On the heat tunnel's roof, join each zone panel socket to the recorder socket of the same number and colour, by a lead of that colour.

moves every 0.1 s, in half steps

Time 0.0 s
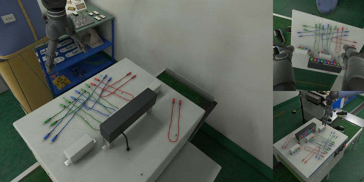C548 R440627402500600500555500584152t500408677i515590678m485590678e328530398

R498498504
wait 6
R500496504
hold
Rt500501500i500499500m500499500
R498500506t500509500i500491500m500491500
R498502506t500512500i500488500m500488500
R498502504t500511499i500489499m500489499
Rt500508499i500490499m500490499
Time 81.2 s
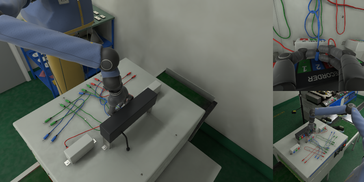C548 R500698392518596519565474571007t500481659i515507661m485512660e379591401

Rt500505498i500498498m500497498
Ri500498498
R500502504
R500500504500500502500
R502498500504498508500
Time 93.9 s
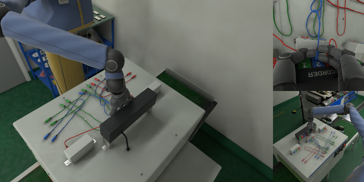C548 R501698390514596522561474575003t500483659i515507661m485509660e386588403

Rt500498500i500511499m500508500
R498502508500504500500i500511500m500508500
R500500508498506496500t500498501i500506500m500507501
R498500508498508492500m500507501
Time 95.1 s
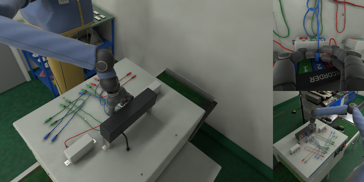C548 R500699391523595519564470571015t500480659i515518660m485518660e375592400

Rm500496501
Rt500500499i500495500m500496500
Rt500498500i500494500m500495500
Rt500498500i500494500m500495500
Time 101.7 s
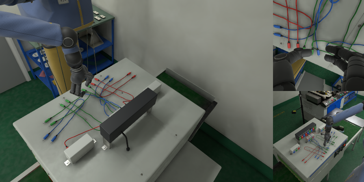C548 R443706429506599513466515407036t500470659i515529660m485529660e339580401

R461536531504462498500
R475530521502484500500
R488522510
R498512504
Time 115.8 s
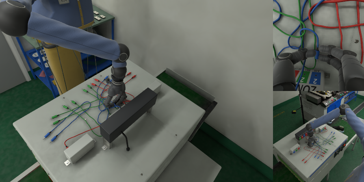C548 R488723416492599493573510568006t500482657i515509659m485511659e398589407

hold
R500480504
R498460504500500498500t500503500
R494444506504494492500
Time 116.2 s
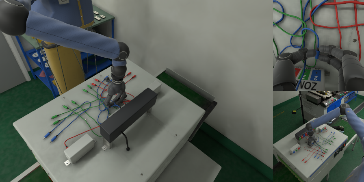C548 R488719415493600493573510568005t500483658i515510659m485511660e397587407

R490446506508486488500
R502480492508486488500e458500487
R521522477506492490500e494520494
R529534475e512528498
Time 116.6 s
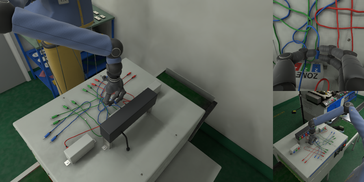C548 R489716414501600498567501574005t500483659i515510659m485511660e389586405

R526518481500498498500
R514504494
R504496500
hold
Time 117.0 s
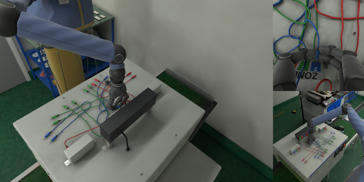C548 R493719411502600498567500575005t500483659i515510659m485511660e391588405

hold
hold
hold
hold
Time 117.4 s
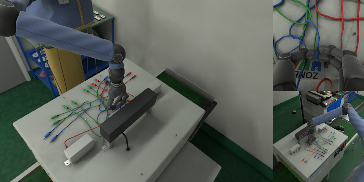C548 R493718411502600498567500574005t500483659i515510659m485511660e391588405

hold
hold
hold
hold
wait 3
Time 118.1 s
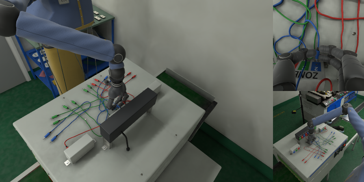C548 R493718411502600498567500574005t500483659i515510659m485511660e391588405

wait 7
R502498502500498500500
R506496500500496500500
R508496496498496498500
R508496496
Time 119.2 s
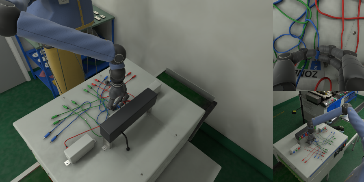C548 R494718410502600498565500576005t500483659i515510659m485511660e391588405

R506496496
R508496496500498500500
R508496494
R508498496
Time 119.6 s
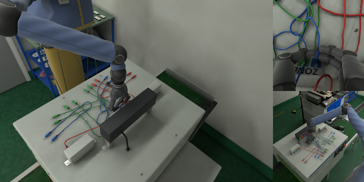C548 R495718408503600498564500577005t500483659i515510659m485511660e392588405

R508496496
R508496496
R510496496t500504499m500497499
R510498494t500504498i500497499
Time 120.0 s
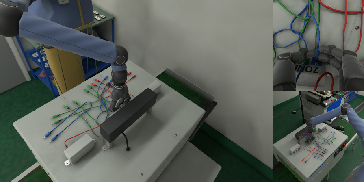C548 R497718407503600498564500577004t500484658i515510659m485510660e394588405

R512496494t500504498m500496499
R512496494t500505497i500496498m500495498
R514496490i500495498
R514496490t500506497m500494498
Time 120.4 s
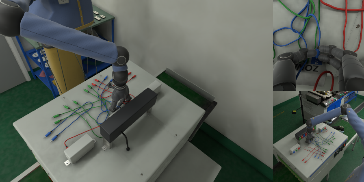C548 R497718406503600498564500577004t500484658i515510660m485510660e395589406

R514496488
R512496490t500507496i500494497m500494497
R508496494
R506496496t500508495i500493496m500493496
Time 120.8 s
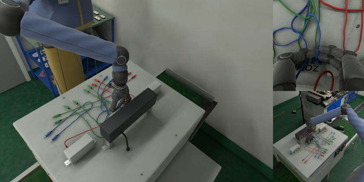C548 R497718406503600498564500577004t500484659i515510660m485510660e395589406

R504496498
R504496500
R504496500t500510495i500492496m500492496
hold
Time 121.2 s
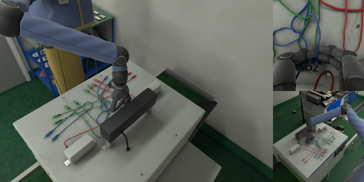C548 R497718406503600498564500577004t500484659i515510660m485510660e394589405

R504496500t500511494i500491496m500491495
hold
Rt500512493i500490495m500490495
hold
R504494498504498508500i500489494m500489494
R506490496512496518500t500513492e555496521
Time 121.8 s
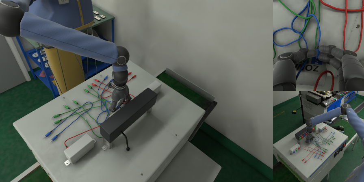C548 R497718406501600499564500577003t500484659i515510660m485510661e396589406

R510490494512496516500
R514492494506498508500t500514491i500488493m500487493
R514494490
R516494488
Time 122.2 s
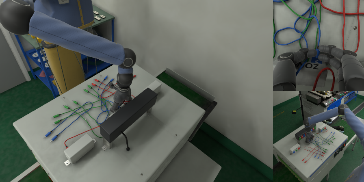C548 R497718406494600505563500578003t500484659i515510660m485510661e402588409

R518494484t500516490i500487492m500486492
R522494481
R524494481
Rt500517489i500485491m500485491
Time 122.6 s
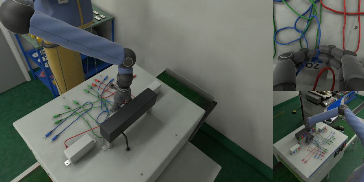C548 R497718406494600504562500578003t500485659i515510661m485510661e403589409

R504498500
hold
Rt500518488i500484491m500483491
hold
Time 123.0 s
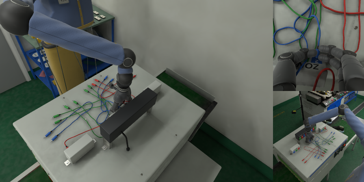C548 R497718406494600504562500578003t500485659i515509661m485510660e402589408

Rt500519487i500484490m500483490
R506496498
R506494500t500521486i500483489m500482489
R504494500
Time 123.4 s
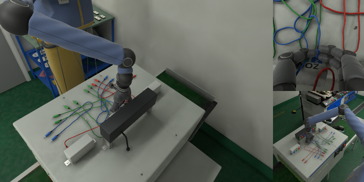C548 R497718406494600504562500578002t500485660i515509661m485510661e401589408

hold
R502494500
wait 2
R502494502t500520486m500483489
R500494504t500513491i500491493m500491493
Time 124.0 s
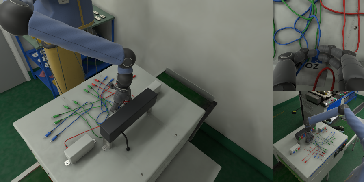C548 R497717406494600504562500578002t500485660i515509661m485510661e401588408

Rt500502497i500503497m500502497
Rt500496499i500508499m500508499
R498496506498502498500t500495500i500509500m500508500
R498498506494504494500t500495501m500508501
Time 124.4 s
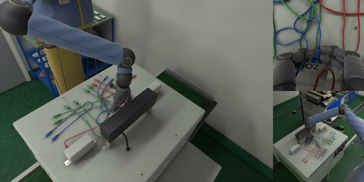C548 R497718406495600504563500578013t500481659i515517660m485516660e400588408

R496502508492506490500t500496500i500503500
R494504508492508488500t500499500
R494502508494506490500t500501500m500499500
R496500506494504494500
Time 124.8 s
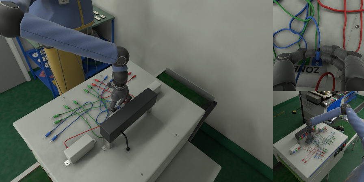C548 R496719407502600499566500575017t500480659i515518660m485520660e394589405

hold
hold
hold
Rt500505500i500495500m500495500
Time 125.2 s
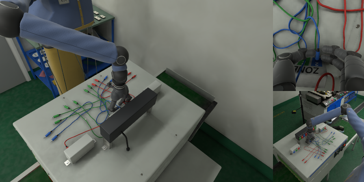C548 R496719407502600497567501574015t500481659i515518660m485518660e394589405

R498498504
Rm500495500
Rt500498500i500495500m500495500
Ri500495500m500500499
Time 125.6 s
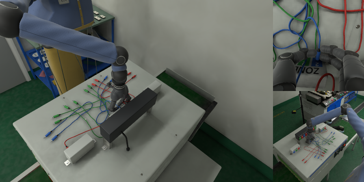C548 R496719407503600497567500574008t500483659i515512660m485513661e393589405

Ri500495500
Ri500495500m500501499
Rt500508496i500496497m500493497
Rt500515491i500491493m500487494
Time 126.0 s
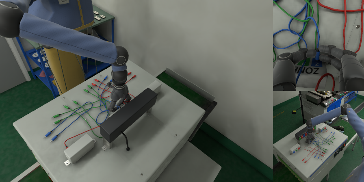C548 R496719407502600497567500574005t500483658i515509660m485512659e393589405

Rt500521487i500486490m500483491
hold
hold
Rm500484492
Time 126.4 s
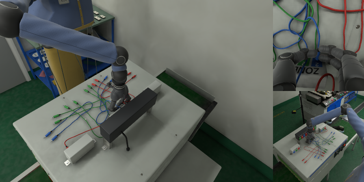C548 R496719407502600497567500574002t500486657i515509659m485511659e393589405

Ri500485492
Rt500517489i500486492m500485492
Rt500515491i500488493m500487493
Rt500513492i500489494m500488494
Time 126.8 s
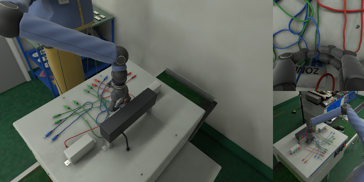C548 R496719407503600497567500574002t500485658i515509659m485511659e393589405

Rt500511494i500491496m500490496
Rt500509496i500493497m500492497
Rt500507497i500495497m500493497
hold
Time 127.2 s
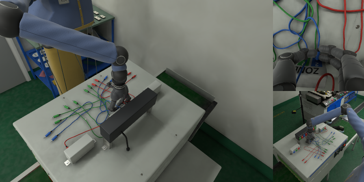C548 R496719407503600497567500574003t500485659i515509660m485511660e393589405

hold
Rt500508496i500494497
Rm500492496
hold
Rt500506497i500496498m500494497
Rt500504498i500498499m500496498
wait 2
Rt500504498i500498499m500496498
Rt500501499i500502500m500500499
Rt500497499i500507500m500504499
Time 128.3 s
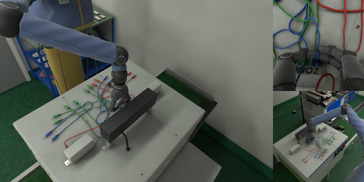C548 R496719407503600497567500574004t500485659i515509660m485512661e393589405

Rt500496500i500508500m500505499
Rt500496500i500507500m500505499
Rm500503500
hold
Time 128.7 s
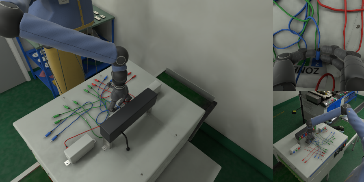C548 R496719407502600497567500574015t500481658i515518660m485518659e393589405

hold
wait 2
R500500504
hold
R500500504t500500501
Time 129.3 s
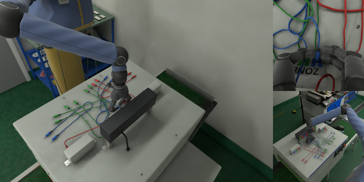C548 R496719407502600497567500574015t500480658i515518660m485518660e394589405

hold
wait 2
Rt500506500i500495501m500496501
hold
Ri500495500m500495500
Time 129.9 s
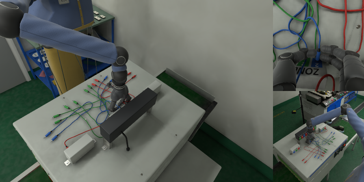C548 R496719407502600497567501574009t500484659i515515661m485515660e394590405

Rt500498499i500494499m500494499
Ri500494499m500499499
Rt500504497i500497498m500497498
Rt500513493i500493495m500491495
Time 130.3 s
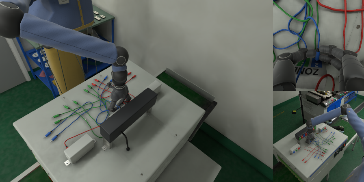C548 R496719407502600497567501574007t500483658i515511660m485513660e394590405

Rt500520489i500488492m500486492
Rt500520487i500486491m500485491
Rt500519488m500484491
hold
Ri500485491
hold
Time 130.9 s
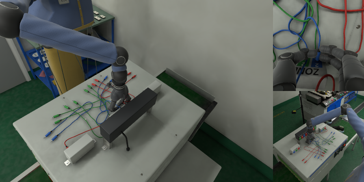C548 R496719407502600497567500574003t500486658i515511659m485512659e394590405

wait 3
R502496500502498502500
R504494496508492506500
R506492494510490508500
R510494492
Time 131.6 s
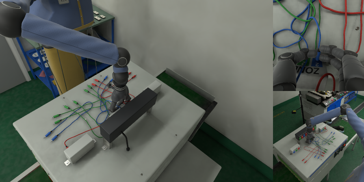C548 R496719407500600501564499577003t500486658i515511659m485512659e396590406

R510496492
R512496492
R510496494
R510496492
